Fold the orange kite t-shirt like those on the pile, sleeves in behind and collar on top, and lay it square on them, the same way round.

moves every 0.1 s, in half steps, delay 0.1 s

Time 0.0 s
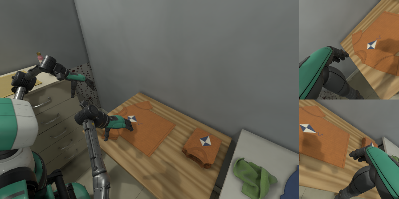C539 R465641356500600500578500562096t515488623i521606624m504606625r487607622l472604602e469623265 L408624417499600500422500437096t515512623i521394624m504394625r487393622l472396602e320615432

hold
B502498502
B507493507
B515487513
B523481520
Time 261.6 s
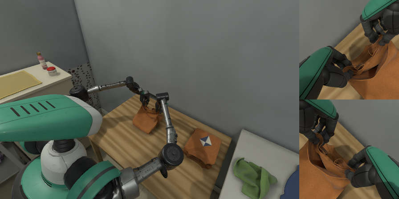C539 R521678430481598494537513592000t516548620i518561626m503558625r487554622l472556609e523645329 L497678450498598480418487444000t515451620i521441626m503443624r487447622l473445610e395641431

R515524518495500502500 L514524519497498505500
R514524517494500503500 L514524517497498505500
R512522516494502503500 L514524517497500505500
R510524515495502502500 L513524514497500505500
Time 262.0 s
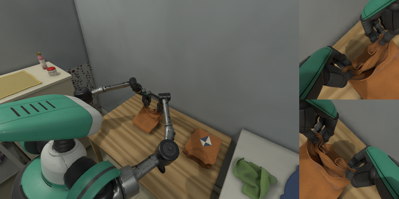C539 R524683434478597489537519591000t516548620i518561626m503558625r487554622l472556609e519646334 L500683454494597477419482444000t515451620i521441626m503443624r487447622l473445610e402642429

R510524515495500502500 L511524513497498505500
R508524514495500502500r500499500 L509524512497498505500
R506522510495502502500 L508522511497498505500
R503514506 L505514507
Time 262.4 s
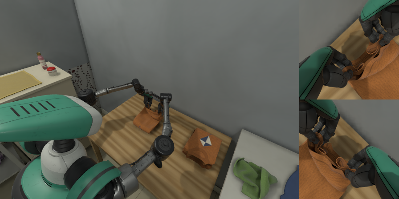C539 R526689437477596485538523590000t516548620i518561626m503558624r487554622l472556609e515646340 L502689456490596474420477444000t515451620i521441626m503443624r487447622l473445610e408644426

hold
hold
hold
hold
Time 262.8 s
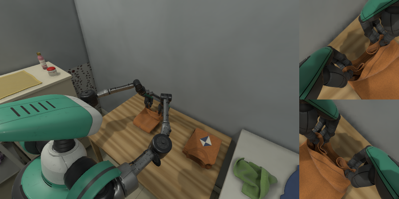C539 R526690438476596484538524589000t516548620i518561626m503558624r487553622l472556609e514646340 L502690457489596474421476444000t515451620i521441626m503443624r487447622l473445610e409644426

hold
R504508500504500500500 L501506503501500494500e487500507
R506514501512502500500 L500514504502498488500
R506516501514502499500e521514470 L501516507503498486500
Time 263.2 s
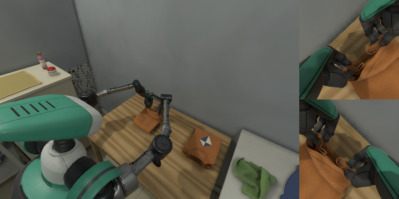C539 R527692438477596488539521590000t516548620i518561626m503558624r487553622l472556609e516648339 L502691458494597475420480443000t515451620i521441626m503443624r487447622l473445610e406644427

R505514503515502497500 L502514505505498487500
R506512501514502499500 L503510504504498484500
R504510500514502499500t503521489 L500508504503498486500t504479489i499519492m501508497
R505504503512502500500t503518491i502481493m501493497 L502504505503498490500t503484492i499516494m501506498
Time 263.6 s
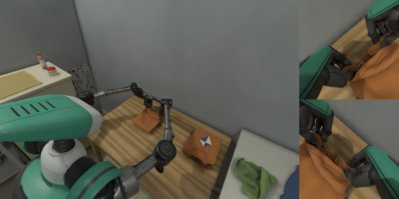C539 R528694439478597499540510591000t516548620i518561626m503558625r487553622l472556609e519651333 L503694459504597478419490442000t515451621i522441626m503443624r487447622l473445610e400647429

R504502505504502500500t503517492i502482494 L503504504502498497500t503486494i498515495
R503502504t501510495i501486495m501495498r500501500l500501500 L503502502t501492497i498512496m501504499r500499500l500499500
R503500504500502500500t498497501i500493498m500499500r500505500l500504500 L505500503500498500500t500504501i498505498m500501500r500496500l500496500
R503500504t498486503i500500499m500503500r500508500l500506500 L504500505t500515503i499499499m500497500r500492500l500495499
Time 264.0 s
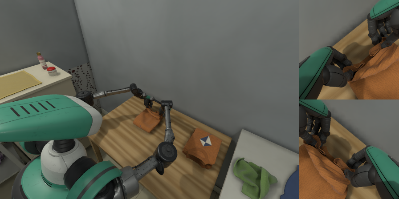C539 R528695440478597501541508591000t517547621i521561626m504558625r487554622l472556609e519652333 L504695460506598479420492441000t515452621i522441626m504442625r487447622l473444610e400648429

R503500504503502499500t497486503i500499499r500506500 L503500504501498498500t500513503i499501499m500499500r500495500l500495500
R502500505t498483503i500506500m500507501r500507500l500507500 L503500502t500517502i500493500m500493500r500492500l500493500
R503500504t499493501i500503500m500503501r500503500l500503500 L503500502t500506501i500497500m500497500r500497500l500496500
R502500505t500494500i500506500m500506500r500506500l500507500 L505500503501500498500t500507500i500493500m500493500r500493500l500492500
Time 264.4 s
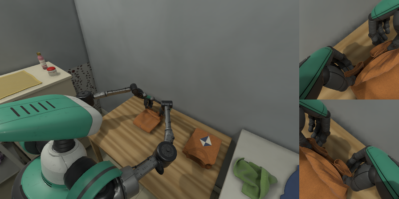C539 R529695441478598502542507590017t515530625i521562625m504563625r487562622l473564609e519652333 L505695461507598479420493440016t515469624i521438625m504438625r487438622l473437609e401648429

R504500505t500499500i500502500m500501500r500502500l500502500 L504502505t500501500i500498500m500498500r500497500l500496500
R504502505501500498500t500495500i500506500m500506500r500506500l500506500 L504502505t500505500i500494500m500494500r500494500l500493500
R502502505t500498500i500502500m500502500r500502500l500502500 L504500505t500502500i500498500m500498500r500498500l500498500
R502502505t500494500i500506500m500506500r500506500l500506500 L504500505t500506500i500494500m500494500r500494500l500494500
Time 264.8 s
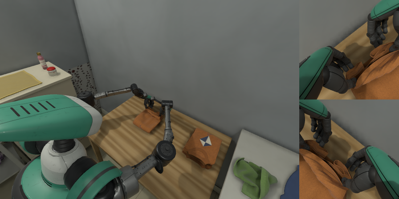C539 R530696442479598503542507590027t515526625i521568625m504568625r487568622l473570609e518652335 L506696462508598480420494440026t515474624i521433625m504432625r487432622l473430609e403648428

R504500505t500498500i500502500m500502500r500502500l500502500 L504500505t500502500i500498500m500498500r500498500l500498500
R506500506t500494500i500506500m500506500r500506500l500506500 L505502503t500506500i500494500m500494500r500494500l500494500
R503502506 L504502505501500498500t500505500
hold
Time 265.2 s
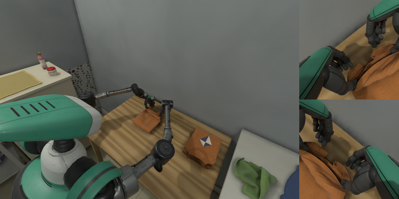C539 R531696443479598503542507590035t514522624i521572625m504572625r487573622l473575609e517652336 L507696463508598480420494440035t515478624i521428625m504428625r487427622l473425609e404649428

hold
L500498500
hold
hold
R500502500 L500502500
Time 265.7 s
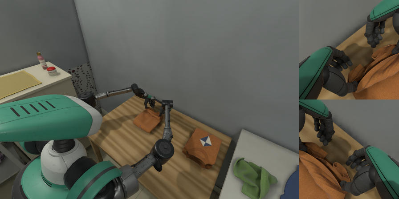C539 R531696444479598503542507590040t514519624i521574625m504575625r487575622l473577609e516652337 L507696463508598480420494440040t515481624i521426625m504426625r487425622l473423609e404649428

R498506499503500499500 L499506497
R498508499 L499510497
R501508498 L498510499503500499500
R500508500 L500508500
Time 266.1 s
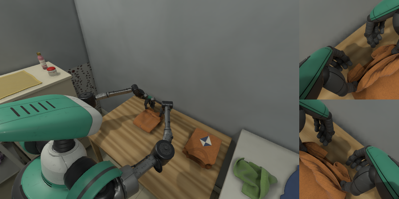C539 R531698443479598504542505591040t514519624i521574625m504575625r487575622l473577609e517653336 L507698463508598481420495440040t515481624i521426625m504426625r487425622l473423609e404650428

R498508499501500498500 L498508499
R498508499 L498510499
R499508497 L498510499
R498506499
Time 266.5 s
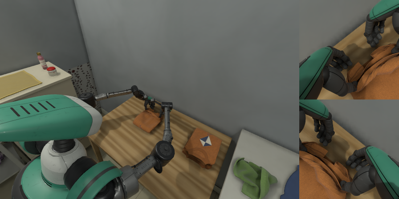C539 R531699443480598504542505591040t514520624i521574625m504575625r487575622l473577609e517654336 L507700463508598481420495440040t515481624i521426625m504426625r487425622l473423609e404650428

L500502500501500498500
R500500500t501499500 L500500500
hold
hold
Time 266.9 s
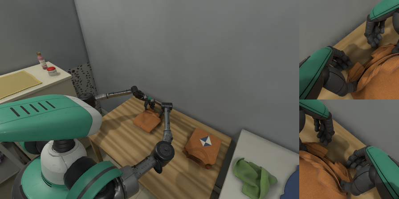C539 R531700443480598504542505591040t515519624i521574625m504575625r487575622l473577609e517654336 L507700463509598481420496440040t515481624i521426625m504426625r487425622l473423609e403651428

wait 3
Rt500503500i500499500m500499500r500496500l500496500 Lt500499500i500501500m500501500r500501500l500501500
R499500497t500507499i500497500m500498500r500494500l500495500 L498500499t500498500i500502500m500502500r500502500l500502500
Rt500502500i500499500m500499500r500497500l500497500 L498502499499500502500t500495500i500501500m500501500r500506500l500505500
R499502497t500507499i500496500m500497500r500497500l500497500 L498502499t500498500i500501500m500502500r500503500l500502500
Rt500499500i500498500r500501500l500501500 Lt500496499i500502500r500505500l500505500
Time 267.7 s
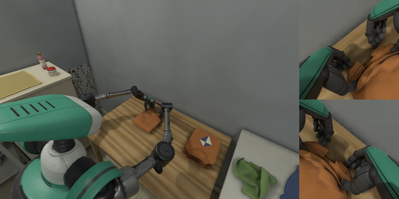C539 R531700443480598504542505591034t515523624i521572625m504573625r487570622l473572609e517654335 L507701462508598481420495440035t515478624i521427625m504427625r487430622l472427609e403651428

R498502499498500499500t500504500i500498500r500497500l500497500 L498500499t501488497i500506499m500504499
R498500499t500499501i500499500m500498500r500501500l500501500 Lt502479494i500511498m501506498
R499500497500500500500t500505499i500497499r500496500l500496500 L498500499t502472491i499515497m501508498r500502500l500502500
Rt501514497i499492499m500495499r500496500l500496500 L498500499t502480493i499512497m500507498r500503500l500503500
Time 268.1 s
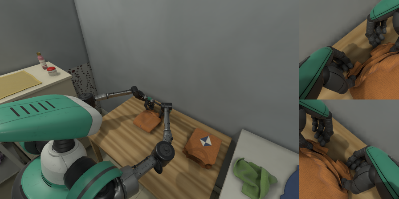C539 R530700443480598504542505591029t515526624i521569625m504570625r487569622l473571609e517654335 L506701462508598481420495440007t517458619i521438623m504434623r487433622l472430609e403651428

R499500497t502523493i499488497m500493498r500495500l500495500 L499500497t501491497m500506499r500504500l500505500
Rt502522493i499488497m500493498 L497500496501500498500t499503502i500502500m500503500r500505500l500506500
Ri500491498m500494499r500496500l500496500 Lt499506503i500501500m500501501r500504500
R498498499503500499500t500504499i500495499r500496500l500496500 Lt499508504i501499501m500499501r500502500l500501500
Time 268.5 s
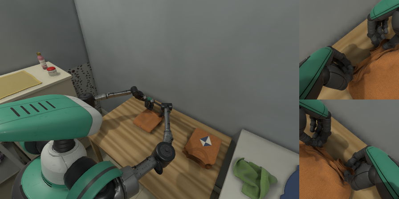C539 R530701442480598504542505591001t517544619i520560623m504562623r487564622l473566609e518654335 L506701462509598481420496440000t517453618i520442623m504439623r487438622l472437609e402651428

R497498496t500501500i500496499r500496500l500496500 L498498499t499512505i501496502m500498502r500499500l500498500
Rt499499501i500497500r500497500l500496500 Lt499514505i501494502m500498502r500497500l500497500
R499500497t499498502m500500501r500497500 L497500498i500497501m500499501r500499500l500499500
Rt499497502i500498500 L497500498501500498500i500499501
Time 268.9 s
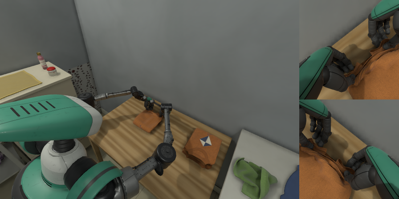C539 R530700442480598505542504591001t516543620i521560624m504560623r487559622l473561610e518655333 L506701462509598481420496440014t516466623i521437625m504437625r487437622l472435609e402651428

R499500497501500498500t500500501i500497499m500499500r500498500l500498500 Lt499501501i500501501m500502500r500502500l500502500
Rt500501500m500498500r500498500 L498500499503500499500t500496500i500501500m500501500r500504500l500504500
R499500497503500499500t500502500i500497500l500498500 L499500497503500499500t501487497i500505498m500503499r500505500l500505500
R499500497503500499500t500504498i500495499m500498500 L497500496501500498500t502479492i499510496m500506498
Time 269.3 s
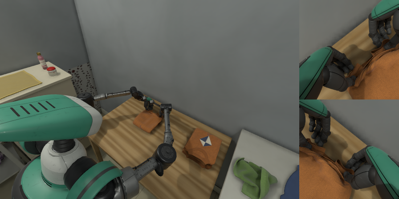C539 R530701442481598506542503591001t516542622i521558624m504559624r487556622l473559610e519655332 L505701462510598483420498440010t516464624i521439625m504438625r487440622l472439609e400651429

R499500497503500499500t500507497i500494498m500497499r500499500l500499500 L497500498502500497500t502477491i499512496m500507498l500503500
R497498498503500499500t501510496i500492497m500497499r500498500l500498500 L498498499t502483492r500501500
R498498499504500497500t501512495i500491497m501497499 L498498499502500497500t502480490i500513495m500505498r500501500
R499500497t502519491i499487495m501495498 Li500515495m500505498r500502500l500502500
